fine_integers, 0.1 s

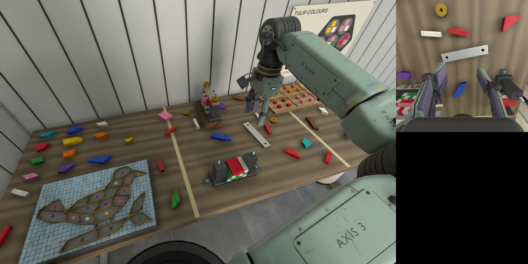R 622 -349 101, -1 1 -100, -100 8 1, 59. Base. Camera 234 -25 486, 67 -21 -71, -30 -95 0
62208,-34878,10134,21287,-23103,-134,5928,0,0,0

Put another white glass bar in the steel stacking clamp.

65799,-38353,8318,20990,-23430,-6,5928,-6,-13,-2
